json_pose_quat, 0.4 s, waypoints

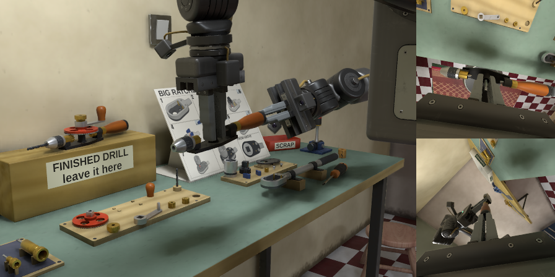R 422 -57 907, -1 100 -6, -45 -6 -89, 5. L 418 97 901, -1 -7 -100, -2 -100 7, 13. Camera -28 627 1033, 64 -74 -20, -76 -65 0
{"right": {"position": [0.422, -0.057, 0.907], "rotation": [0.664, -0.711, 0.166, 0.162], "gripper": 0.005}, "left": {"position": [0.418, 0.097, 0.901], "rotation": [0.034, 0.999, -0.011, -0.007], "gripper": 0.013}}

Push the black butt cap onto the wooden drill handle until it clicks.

{"right": {"position": [0.422, -0.064, 0.908], "rotation": [0.663, -0.713, 0.165, 0.160], "gripper": 0.007}, "left": {"position": [0.418, 0.098, 0.902], "gripper": 0.006}}
